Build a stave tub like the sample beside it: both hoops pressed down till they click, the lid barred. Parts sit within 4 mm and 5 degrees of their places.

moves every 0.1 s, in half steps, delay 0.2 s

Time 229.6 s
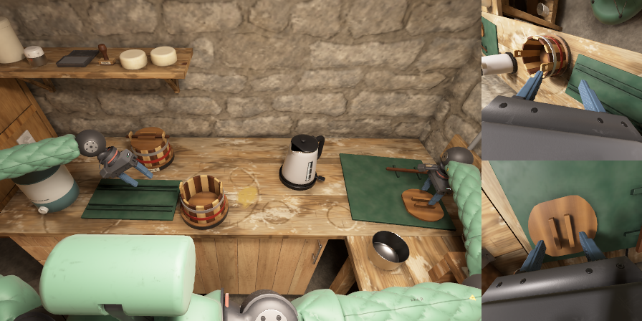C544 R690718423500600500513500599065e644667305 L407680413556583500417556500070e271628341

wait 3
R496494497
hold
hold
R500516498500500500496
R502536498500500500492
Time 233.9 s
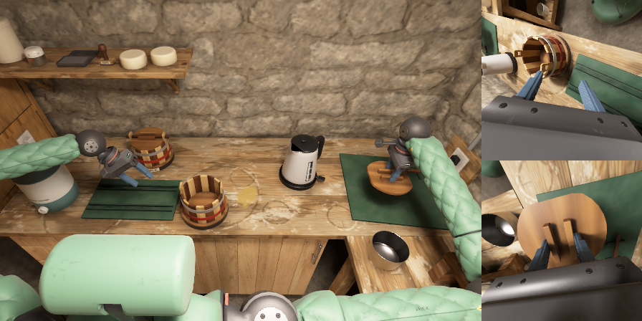C544 R634686423501600500509500600045e645665302 L407680413556583500417556500070e271628342

R359498499500496500500
R361498499e494476552 Le505500509
R365498497e490470555
R345496496500498502500e488458567
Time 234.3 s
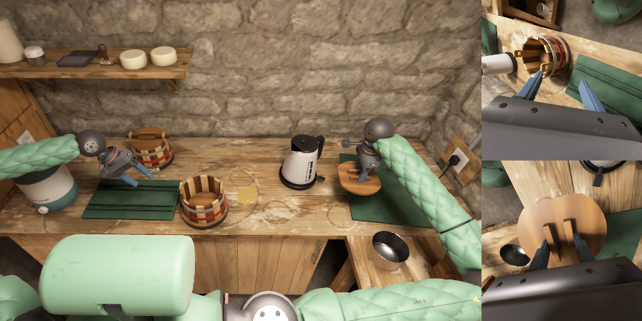C544 R604685423501600500507499600045e644663308 L407680413556583500417556500070e271628342

R337496495
R353496498
R361498497500498502500
R363496497
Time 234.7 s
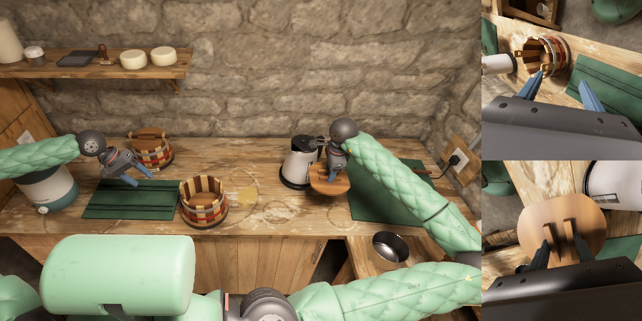C544 R576685423501600500506500600045e642656319 L407680413556583500417556500070e271628342

R367496498500498502500e466450592
R365498497e457444599
R363498497500498500500e450446604
R361496497e441448608
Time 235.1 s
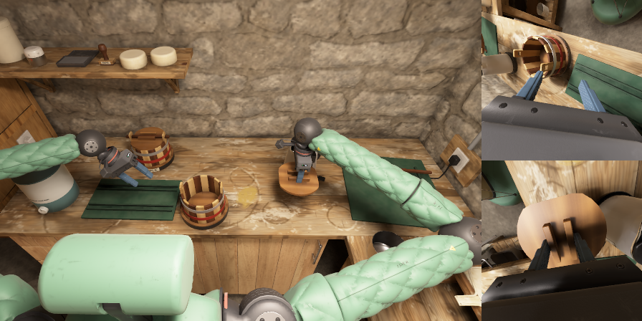C544 R550686423501600500505500600045e636647336 L407680413556583500417556500070e271628342

R363496497500498502500e435452607
R365498497500496502500e427456608
R363498497e416456611
R363498497e409458607
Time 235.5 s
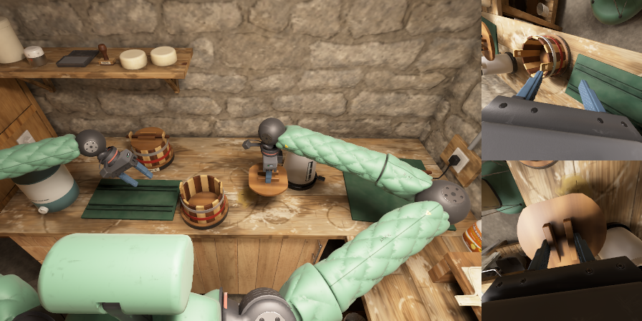C544 R517686422501600500504500600045e625636357 L407680413556583500417556500070e271628342

R365496497500498502500e401462604
R363496497e393464601
R365496497e388468596
R381498498502498500500e396476581
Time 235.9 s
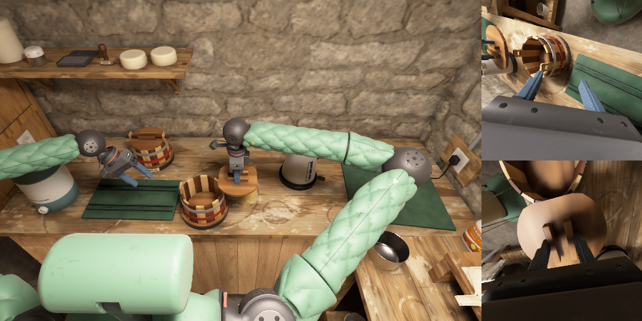C544 R488686422501600500502500600045e606626378 L407680413556583500417556500070e271628342

R397500498e407484569
R428508497500498502500e432498550
R456514497
R482514497
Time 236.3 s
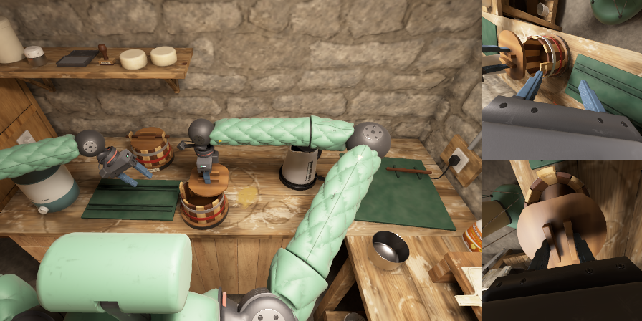C544 R464686422501600500501500600045e584619395 L406680413557582500418557500070e271628342

R496510497
hold
hold
hold
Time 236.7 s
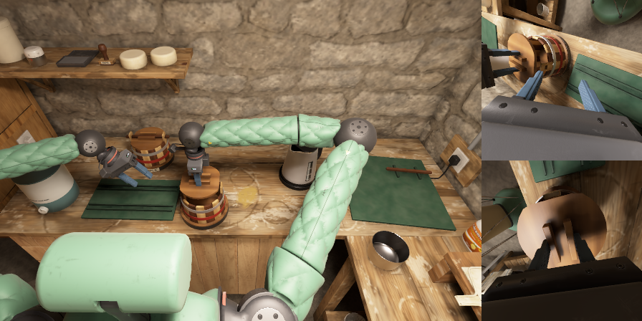C544 R456689422500600500500500600045e579620399 L406680413557582500418557500070e271627342

R502496498
hold
R506498499
R508498499
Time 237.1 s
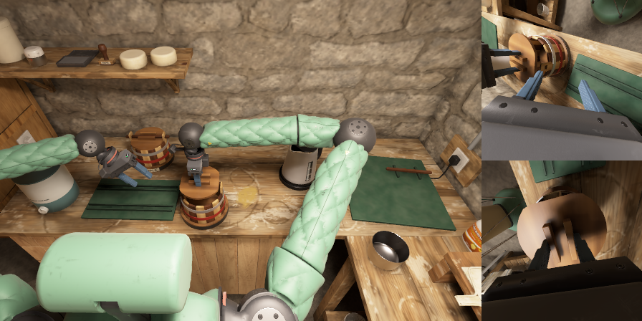C544 R455690422500600500500500600045e579620399 L406680413557582500418557500070e271628342

R507498497
hold
hold
R498498498
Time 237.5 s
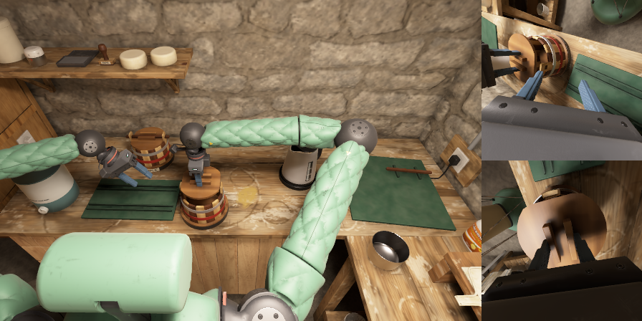C544 R456690422500600500500500600045e580620399 L406680413557582500418557500070e271628342

R499500496
R501504496
R502508498
R502514498
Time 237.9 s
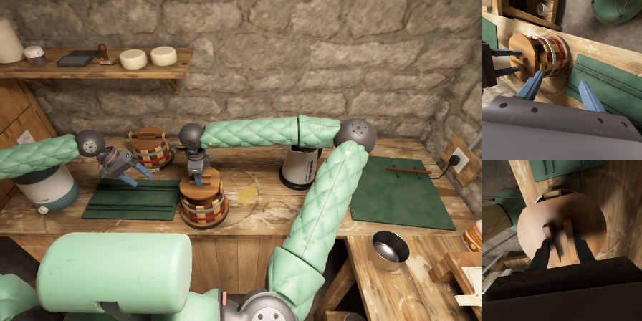C544 R456690422500600500500500600045e579620399 L406680413557582500418557500070e271628342

R503518496
R503522496
R502524498
R502524498e493512509
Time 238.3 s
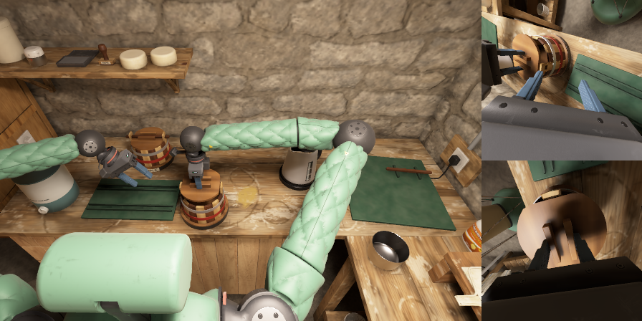C544 R456694422500600500500500600045e579622400 L406680413557582500418557500070e271628342

R502520498
R500514498
R502510498
R502504498
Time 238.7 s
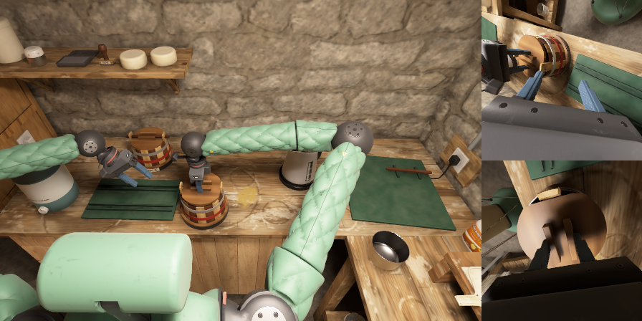C544 R456700422500600500500500600045e579624401 L406680413557582500418557500070e271628342

hold
hold
hold
R503498496500500500513
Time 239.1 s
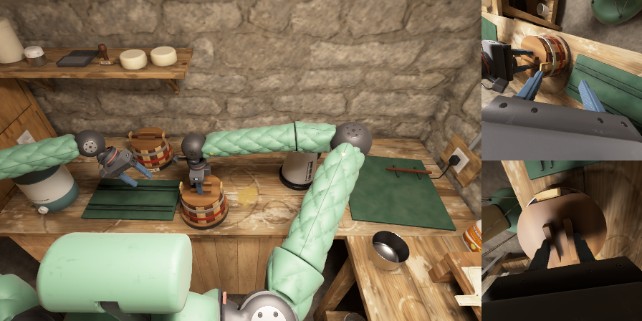C544 R456702422500600500500500600045e578625401 L406680413557582500418557500070e271628342

hold
R502498498
hold
hold
hold
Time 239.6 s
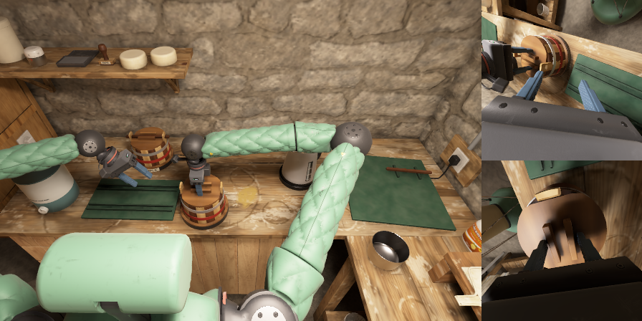C544 R456702422500600500500500600058e578625401 L406680413557582500418557500070e271628342

R503468496500502500500
R508436499500510500497
R532408505502530500500e523462469
R561402509500548500500e544462452
R596426519500556500500e568482440
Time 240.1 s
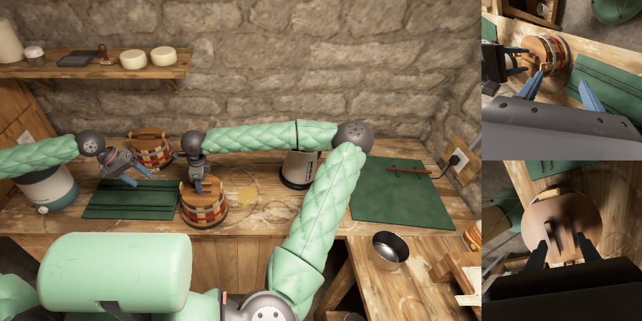C544 R456695422500600500504500600058e579622400 L406680413557582500418557500070e271628342

R621464527500554500500e583508434
R635486531500552500500e585524432
R635494531500548500496e579530433
R635498531500546498500e575534435
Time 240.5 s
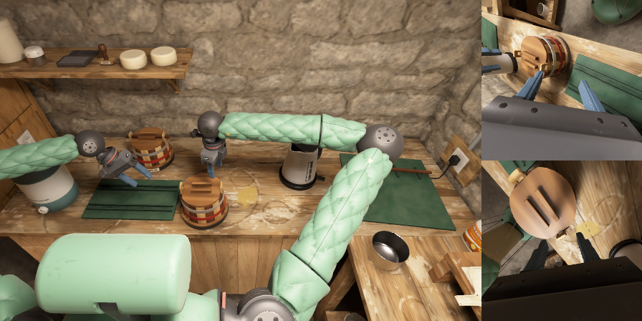C544 R475680426500600500541500591055e595617385 L406680412557582500418557500070e271628342

R633498531500546498500e567534435
R635496531500548498500e563536435
R633498529500546498497e554536439
R637498531500546500500e550538441
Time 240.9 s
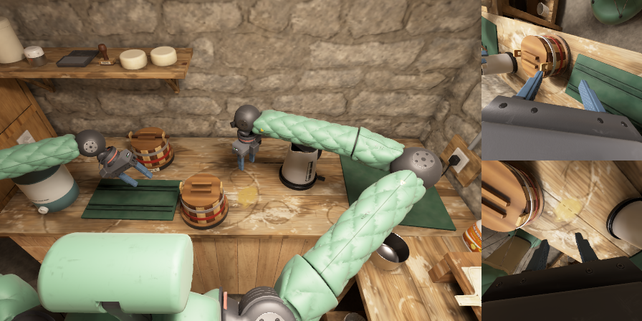C544 R505680434500600500571500571051e613624369 L406680413557582500418557500070e271628342

R633498531500546500500e540534448
R635498531500548498500e534530453
R631496530502546498500e529528456
R635496531500548498500e524526461
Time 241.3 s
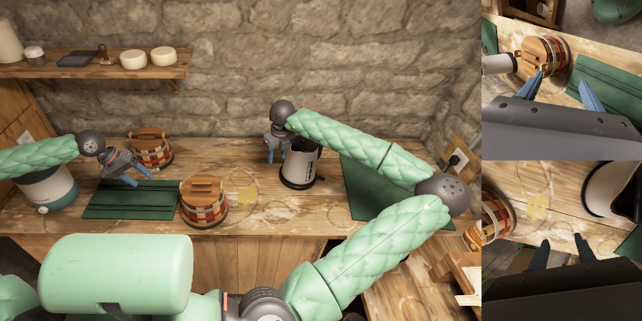C544 R534680441499600499591501541048e626633354 L407680413557582500418557500070e271628342

R633496531500548498496e519522469
R631496530500546498500e514520478
R633496531500546498495e511516481
R633496532500548498500e505510491
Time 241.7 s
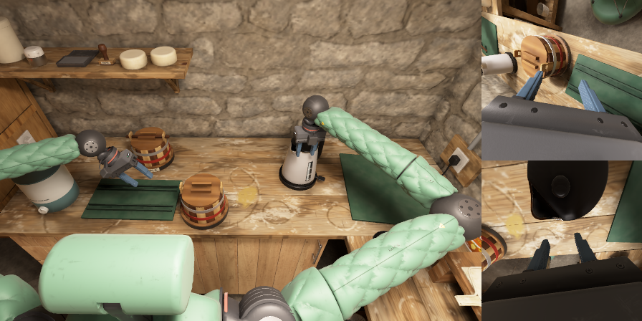C544 R563680448499600499600501507048e632639343 L407680413556583500417556500070e271628342

R629494532502546498500e503506496
R627496530503546496500e499504504
R633496531500548498497e497500510
R631494532500546498500
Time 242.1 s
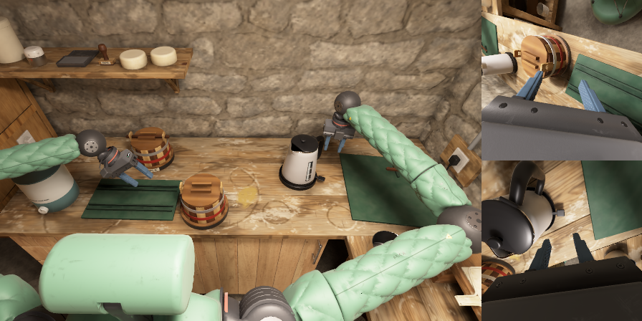C544 R589680455499600499597501476043e635643337 L407680413556583500417556500070e271628342

R631494532500546498500
R631494532500548498500
R629494532503546496497e482482540
R629496532503546496500
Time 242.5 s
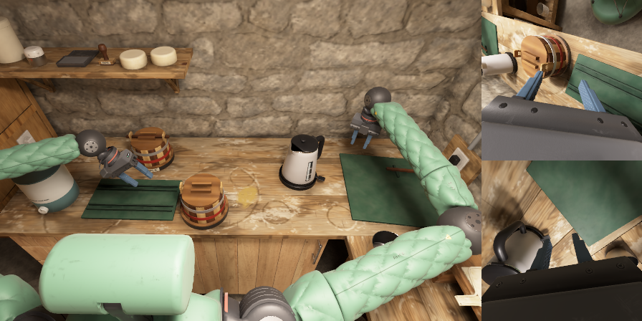C544 R622680463499600499580500440040e635644338 L407680413556583500417556500070e271628342

R629498532500548498500
R625518531500554498500
R618542532501558496496
R593576524501562496500
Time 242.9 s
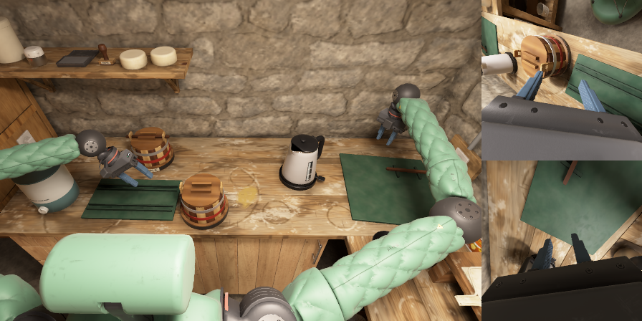C544 R651681469499600499554500416037e632641345 L407680413556583500417556500070e271628341

R564602518503560496500e474528561
R535614509502554498500
R512610504502544498500
R500586500500526498500
